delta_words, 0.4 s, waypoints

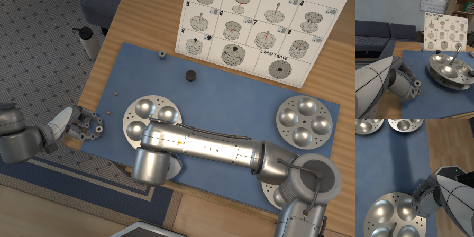R -36 968 204, -26 70 67, 54 68 -50, 0, tips 18 48 130, 23 63 133, 7 59 130, -11 43 72. L -230 989 259, 63 77 -12, -18 0 -98, 4, tips 16 -35 133, 18 -65 135, 7 -47 73, -11 -44 65. Base. Camera 1039, 0 96 28, 100 0 0

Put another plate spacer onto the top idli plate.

R right 8 up 1 near 17 tipaway 0t500498500i499501500m500502500r500500500 L right 20 up 57 away 1 tipaway 0 close 4t500491498i500510497m500500495r500499496
